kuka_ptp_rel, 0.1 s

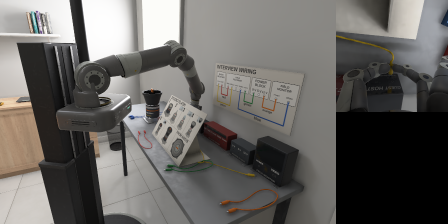R joints -38 72 28 66 -43 59 -74, 437 557 40, -12 4 -99, -56 82 10, 4, tips 0 -17 158, 30 125 157, 0 10 161, -30 125 157. Torso joints 874. Base. Camera 463 -691 579, -14 93 -33, 99 15 1

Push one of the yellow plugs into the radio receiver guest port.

PTP_REL {A1 -0.03, A2 0.10, A3 0.00, A4 -0.17, A5 -0.01, A6 0.06, A7 -0.06}
GRIP(0.0)
